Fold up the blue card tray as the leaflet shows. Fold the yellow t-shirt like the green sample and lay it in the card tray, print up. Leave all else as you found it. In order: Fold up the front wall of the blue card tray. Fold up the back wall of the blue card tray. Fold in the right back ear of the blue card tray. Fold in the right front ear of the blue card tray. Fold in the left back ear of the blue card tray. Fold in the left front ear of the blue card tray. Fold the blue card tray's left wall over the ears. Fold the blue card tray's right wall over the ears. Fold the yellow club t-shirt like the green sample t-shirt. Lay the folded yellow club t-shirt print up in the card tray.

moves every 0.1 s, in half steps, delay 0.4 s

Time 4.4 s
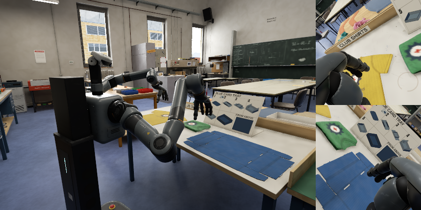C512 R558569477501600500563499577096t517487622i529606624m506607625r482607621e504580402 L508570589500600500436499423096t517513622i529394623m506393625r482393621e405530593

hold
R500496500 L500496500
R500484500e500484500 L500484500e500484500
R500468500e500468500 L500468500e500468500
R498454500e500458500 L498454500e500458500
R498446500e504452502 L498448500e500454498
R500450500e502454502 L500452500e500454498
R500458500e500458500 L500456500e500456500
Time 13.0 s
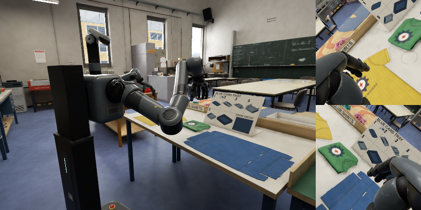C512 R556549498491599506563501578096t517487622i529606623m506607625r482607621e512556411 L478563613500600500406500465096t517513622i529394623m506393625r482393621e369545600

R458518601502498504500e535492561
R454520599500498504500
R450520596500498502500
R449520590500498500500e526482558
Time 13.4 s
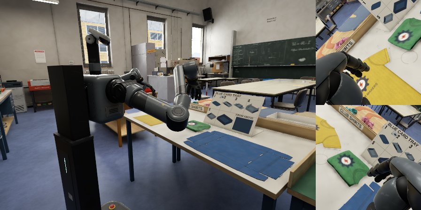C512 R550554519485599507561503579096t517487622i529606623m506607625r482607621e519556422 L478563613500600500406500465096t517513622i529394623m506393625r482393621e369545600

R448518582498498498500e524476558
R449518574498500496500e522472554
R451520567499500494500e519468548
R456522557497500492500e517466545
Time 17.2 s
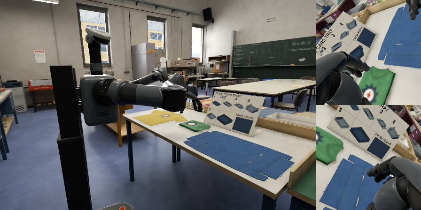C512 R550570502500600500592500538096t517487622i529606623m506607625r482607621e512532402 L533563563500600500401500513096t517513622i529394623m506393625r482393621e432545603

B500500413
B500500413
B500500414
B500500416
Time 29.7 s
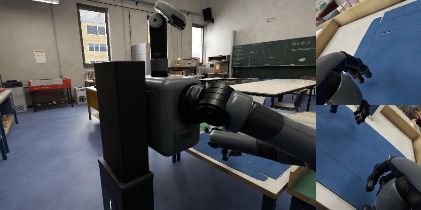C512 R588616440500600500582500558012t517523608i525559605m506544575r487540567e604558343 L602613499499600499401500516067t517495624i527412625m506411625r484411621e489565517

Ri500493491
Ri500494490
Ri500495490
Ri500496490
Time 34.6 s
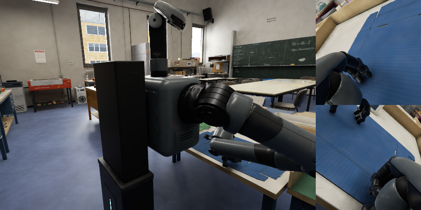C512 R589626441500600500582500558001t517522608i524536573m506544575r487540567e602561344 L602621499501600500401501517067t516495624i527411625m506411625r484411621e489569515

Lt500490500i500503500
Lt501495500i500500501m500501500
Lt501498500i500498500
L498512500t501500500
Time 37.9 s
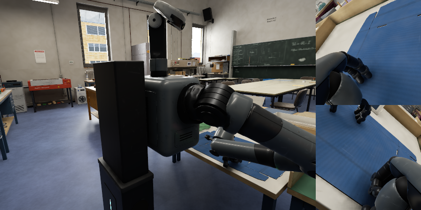C512 R590627442500600500581500558002t517522607i524536573m506544575r487540567e602562345 L602621499501600500401501517064t516493624i527413625m506412624r484411621e489569515

R506498503496500504500
R504494504496500504500
R504492504496500504500
R504492504497500506500
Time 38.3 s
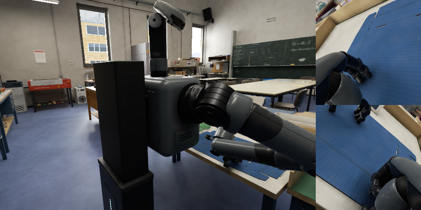C512 R591627442500600500581501558002t517522608i524536573m506544575r487540567e603561345 L602621499501600500401501517065t516493624i527412625m506412624r484411621e489569515

R504492504497500506500
R502492504497500506500
R502490504495500507500
R502492502495500507500
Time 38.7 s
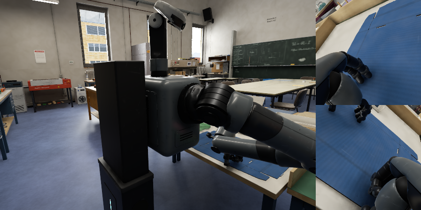C512 R591626443496600497581505558001t517522608i524536573m506544575r487540567e604560346 L602621499501600500401501517065t516494624i527412625m506412624r484411621e489569515

R502494502495500507500
R504492504495500507500
R504492504497500506500
R504494504496500504500
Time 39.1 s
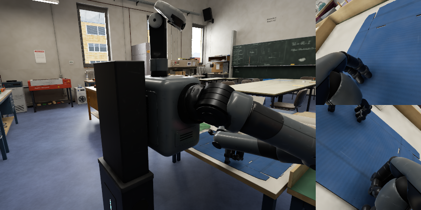C512 R592623443491599494581511558001t517523608i524536573m506544575r487540567e605558346 L602621499501600500401501517065t516494624i527412625m506412624r484411621e489568515

hold
R502498502498500502500
hold
hold
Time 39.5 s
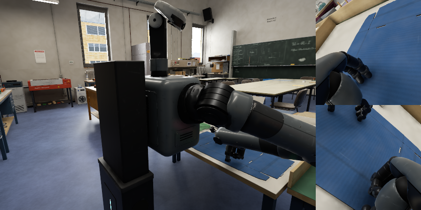C512 R592622443486599491580516557001t517523608i524536573m506544575r487540567e606557347 L602621499501600500401501517065t516494624i527412625m506412624r484411621e489568515

R489504511504486498500 L498512500
R476506521508472495500
R470508525507468493500 L498514500
R472508525507468493500e503502510
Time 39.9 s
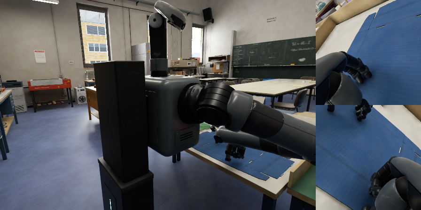C512 R592621443485598490580518557001t517523608i524536573m506544575r487540567e606556348 L602621499501600500401501517065t516494624i527412625m506412624r484411621e489568515

R472506525508468495500 L498516500
R472506525508468495500
R472506525510468495500
R472506525510468495500
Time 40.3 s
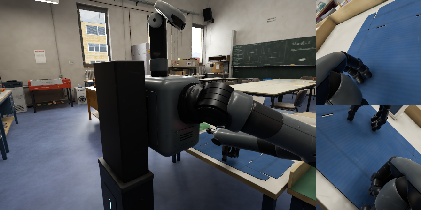C512 R587623448491599492569512572001t517523608i524536573m506544575r487540567e606557349 L603621499501600500401501517065t516494624i527412625m506412624r484411621e489569515

R472508523508468495500
R476508523508470495500
R486508516506480497500
R495512507
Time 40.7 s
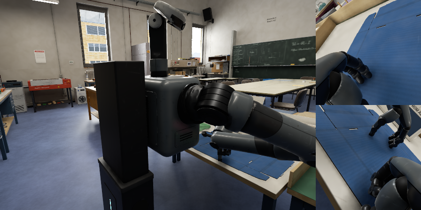C512 R581624453497600496549505587001t517523608i524536573m506544575r487540567e606558351 L603621499501600500401501517065t516494624i527412625m506412624r484411621e490569515

R500514502
R504512502
R506508501
R508504503
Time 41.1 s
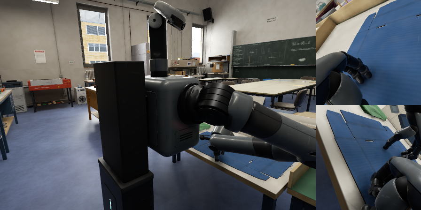C512 R577625457501600500533500594001t517523608i524536573m506544575r487540567e606559353 L603621499501600500401501517065t516494624i527412625m506412624r484411621e490569515

R511504505
R511504507
R509504505
R509504505
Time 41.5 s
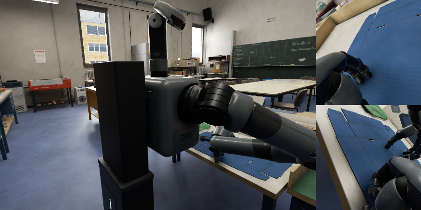C512 R577627457500600500533500594001t518523607i524536573m506544575r487540567e606560353 L603621499501600500401501517065t516494624i527412625m506412624r484411621e490569515

R509504505
hold
L496516500
hold
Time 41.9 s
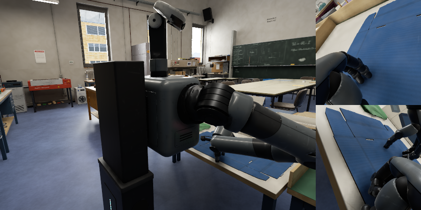C512 R578627458500600500533500594001t518522607i524536573m506544575r487540567e606560353 L603621499501600500401501517065t516494624i527412625m506412624r484411621e490569515

R504504504
R505502506
R507498505
R506494503e504488504
R506490503
R506488503
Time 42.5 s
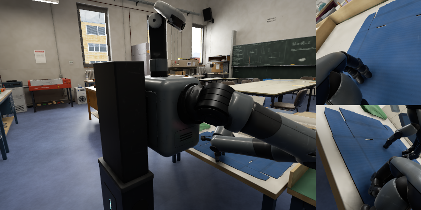C512 R579627458500600500533500594002t518522608i524536573m506544575r487540567e606560354 L602621499501600500401501517065t516494624i527412625m506412624r484411621e489569515

R507486505
R509484505 L498516500
R509482505
R509480507
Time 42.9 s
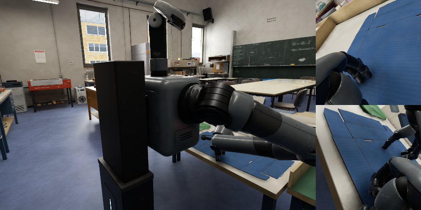C512 R579626458500600500533500594002t519521608i524536573m506544575r487540567e607558354 L602621499501600500401501517065t516494624i527412625m506412624r484411621e489568515

R509478509
R511476509
R511476511
R513478513
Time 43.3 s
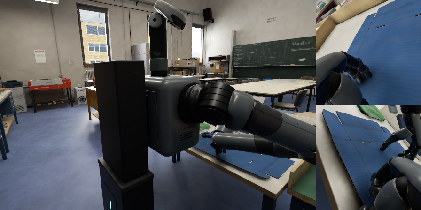C512 R580623458500600500533500594003t518521609i524536573m506544575r487540567e607557354 L603621499501600500401501517065t516494624i527412625m506412624r484411621e490568515

R514480515 L494518503
R514480515
R513482513
hold
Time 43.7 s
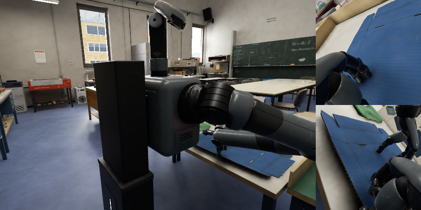C512 R581619459500600500534500594003t518520610i524536573m506544575r487540567e608555354 L603621499500600500401500517065t516493624i527411625m506411624r484411621e490568515

hold
R505494506
hold
hold
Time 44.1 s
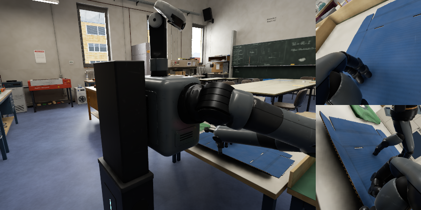C512 R583617461500600500533500594004t518520610i524536573m506544575r487540567e609553355 L603621499501600500401501517065t516493624i527411625m506411624r484411621e490568515

R511494511
R518492514 L496518498
R520488516 L496520500
R520488516 L496520498
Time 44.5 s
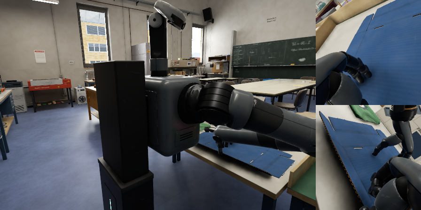C512 R583617461500600500534500594004t518520610i524536573m506544575r487540567e609553355 L603621499501600500401501517065t515492624i527411625m506411624r484411621e490568515

R520488516
R520490516
R524492518
R526496519
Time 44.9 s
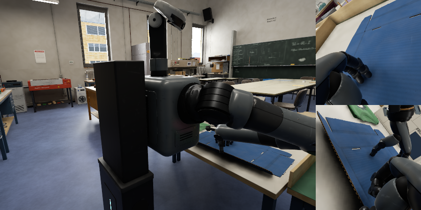C512 R586615463500600500533500594004t518520610i524536573m506544575r487540567e609552356 L603621500501600500401501517065t515493624i527411625m506411624r484411621e490568515

R526500521
R524500520e505488514
R524502520500500500500e505490514
R526506519 Lt503500500
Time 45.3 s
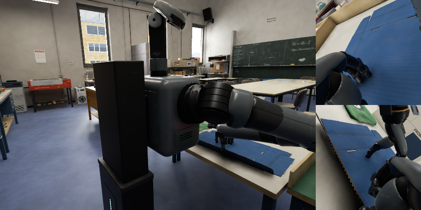C512 R589614465500600500534500594004t519520609i524536573m506544575r487540567e610551357 L603621499501600500401501517065t514493624i527411625m506411624r484411621e490568515

R524514520 Lt503500500
R524516518
R522514516
R522510514 Lt503500500
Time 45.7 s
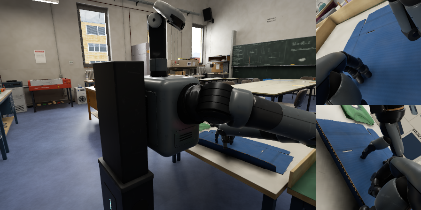C512 R593613468500600500534500594003t519520608i524536573m506544575r487540567e611549359 L603621499501600500401501517066t514493624i527411625m506411624r484411621e490569515

R521508512
R519508512
R517508510
R515508508
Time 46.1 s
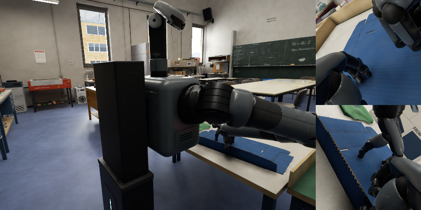C512 R596615470500600500534500594002t519521608i524536573m506544575r487540567e611550361 L603621499501600500401501517066t514494623i527411625m506411624r484411621e490569515

hold
Ri500499501
hold
hold
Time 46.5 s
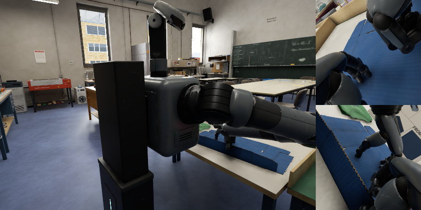C512 R598616472500600500533500594002t519521608i524536572m506544575r487540567e611550363 L603621499501600500401501517067t514494623i527411625m506411624r484411621e490569515

R508502501512500497500
R508496501525500491500
R508492499531502489500
R506490499531502489500i500501499
R506494501519500494500 L494520497
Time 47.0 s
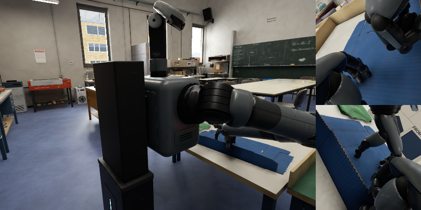C512 R599616472500600501534499594002t519521608i524535573m506544575r487540567e611550363 L603621499501600500401501517067t514494623i527411625m506411624r484411621e490569515

R504498504508500497500 L491520495
L491520493498502502500
L489520491498504502500
L489520491
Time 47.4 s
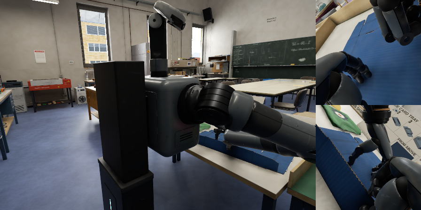C512 R599615472507597521533477592002t519521608i524535573m506544575r487540567e607557354 L603621499501600500401501517066t515494623i527411625m506411624r484411621e490569515

L491520491498502504500
L491520491498502504500
L491518489498504502500e494498503
L491518489
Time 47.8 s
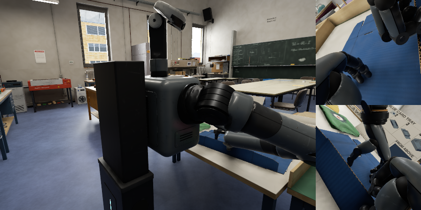C512 R599615472508597523533476591003t519521609i524536572m506544575r487540567e606558353 L602621498501600500402501519066t514493623i527411625m506411624r484411621e489569515

L491518491
L493518493498502504500
hold
hold
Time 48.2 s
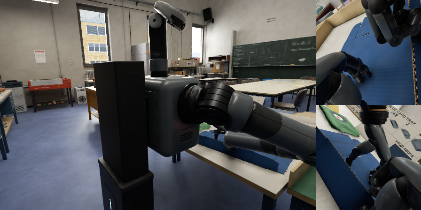C512 R599615472508597523533476591003t519521609i524536572m506544575r487540567e606558353 L601621497501600500402501521066t514493623i527411625m506411624r484411621e488568516

R500500500
R496498496
R493498493
R491500493
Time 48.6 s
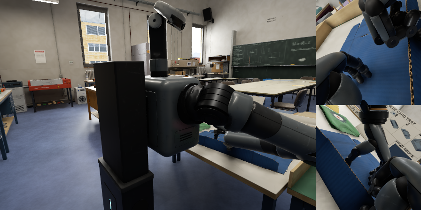C512 R599615472508597523533476591003t519521609i524536572m506544575r487540567e606558353 L601621496501600500402501521066t515494623i527411625m506411624r484411621e488568516

R491500493
R491500493
R493500493
R493498491
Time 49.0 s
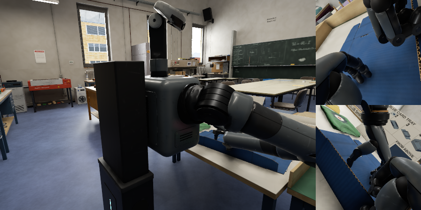C512 R597614471508597523533476591002t518521608i524536572m506544575r487540567e606559352 L601621496501600500402501521066t515494623i527411625m506411624r484411621e488568516

R491498491e501492494
R491500493 L496518498500502502500
R496500496 L500510502500514502500
L507502505500526504500
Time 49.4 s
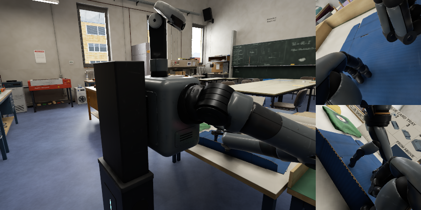C512 R595615469508597523533476591002t518522608i524536572m506544575r487540567e605559350 L601621496501600500402501521066t515494623i527411625m506411624r484411621e488568516

L513494509500532502500
L515488508498532502500t500501500
L509488505500520500500
R498500500 L500492502
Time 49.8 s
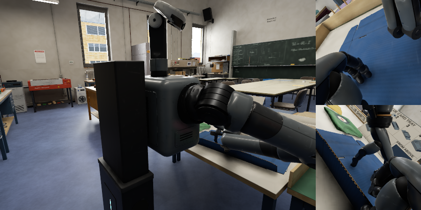C512 R593614468508597523533476591001t518522608i524536572m506544575r487540567e605558349 L601621497501600500404501528066t517494623i527411625m506412624r484411621e489567516

L498498502500500500500
R498500500
hold
L500500500
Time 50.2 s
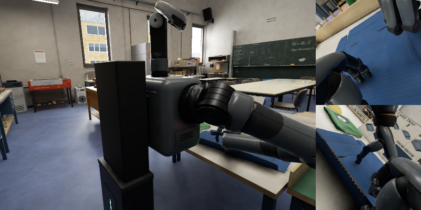C512 R594614468508597523533476591001t517522608i524536572m506544575r487540567e605558349 L603619498500600500411500545066t517495623i527412625m506412624r484411621e494563517

hold
R498498498
hold
hold
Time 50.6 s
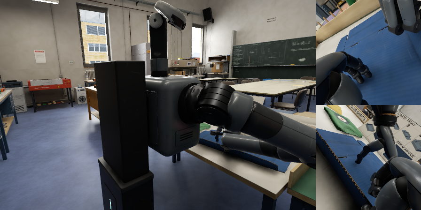C512 R594614468508597523533476591001t517522608i524536572m506544575r487540567e605558349 L603619498500600500410500544067t517495623i527412625m506412624r484411621e494563517

hold
Lt500502500i500497499m500499500
Lt500512500i501486497m500492499r500497500
Lt500527495i503474492m500482497r499486497
Lt500533488i504465485m500471491r498475493
Lt501529484i503475487m500466484r497466486
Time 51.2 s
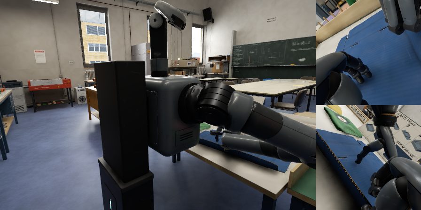C512 R593614468508597523533476591001t517522608i524536572m506544575r487540567e605558349 L603619498500600500410500544067t517495623i527412625m506412624r484411621e494563517

Li502484489
hold
Lt498516490m500496497r499493495
Lt498517490
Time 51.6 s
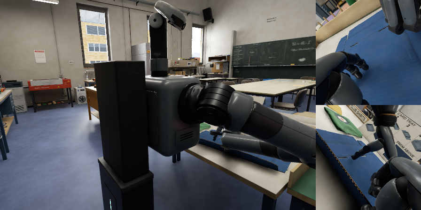C512 R593614468508597523533476591001t517522608i524536572m506544575r487540567e605558349 L603619498500600500410500544096t516513621i529392620m506399623r483402620e493563517

hold
Lr500499499
Lt500502497
L504500500500502500500t500501499
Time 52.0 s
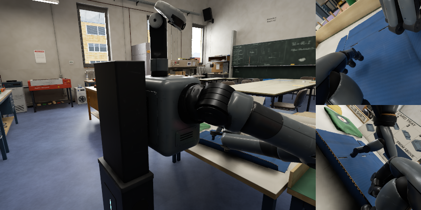C512 R593614468508597523533476591001t517522608i524536572m506544575r487540567e605558349 L603619498500600500410500544096t519523616i532370606m506370608r480372606e494563517

L520504500500512500500
L540510502500524500500
L554512500500530500500
L557512502500532500500
L555510502500532500500
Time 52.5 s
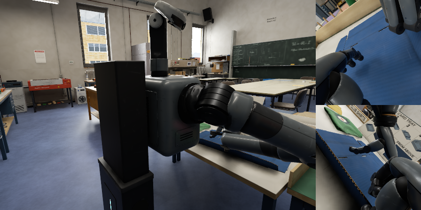C512 R593614468508597523533476591001t517522608i524536572m506544575r487540567e605558349 L603619498500600500411500545096t517536606i532370606m506369607r480369604e494563517

L550510501500530500500
L532510501500518500500
L510510501
L498512502
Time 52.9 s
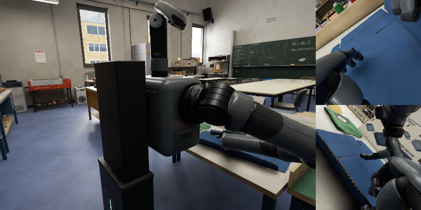C512 R593614468508597523533476591001t517522608i524536572m506544575r487540567e605558349 L614622498500600500422500562096t517537606i532370606m506369607r480369604e508561512

L496512502
L498512502
L500512500
hold
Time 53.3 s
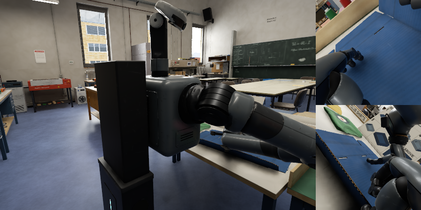C512 R593614467508597523533476591001t517522608i524536572m506544575r487540567e605558349 L621624498499600499431500573096t517537606i532370606m506369607r479369604e521559504

hold
Lm500501502
hold
L500508500
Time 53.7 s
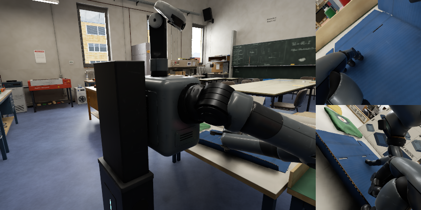C512 R593614468508597523533476591001t517522608i524536572m506544575r487540567e605558349 L620626499500600499431501572096t517537606i532370606m506368606r479369604e521560504

R502508500 L500510500
R502518500 L500514498
R504514502 L500514496502502502500m500502502
R504502502500502500500 L497514494
R506496501500504500500 L495514492500504504500
R506494501500506500500 L491514489500506504500
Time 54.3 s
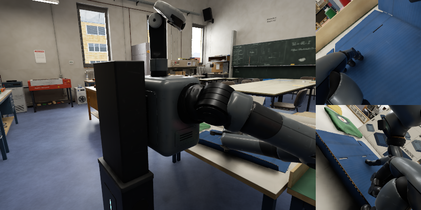C512 R593614468508597523533476591001t517522608i524536572m506544575r487540567e605559349 L620626499501600499431501572096t517537606i532370606m506368607r479369604e521560504

R508494501500506500500 L491512487500506504500
R508494501500506500500 L489512487500506504500m500504503
R508494501500506500500 L489512487500506504500
R508494499500506500500 L489512487500506502500m500505503
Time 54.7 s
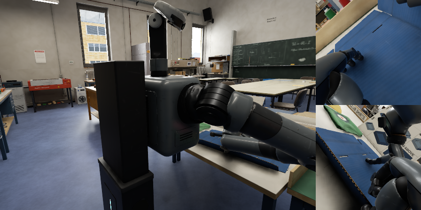C512 R594616468509597523534476591001t517523608i524536572m506544575r487540567e605560349 L620626498502600499432502573096t517537606i532370606m506367607r479369604e520560504

R510496499500506500500 L489514489500506502500
R510498501500506500500 L489512489502506504500t502500500m500506503
R510500503498506500500 L489512489
R510502503498506500500 L489514489500504504500m500506504
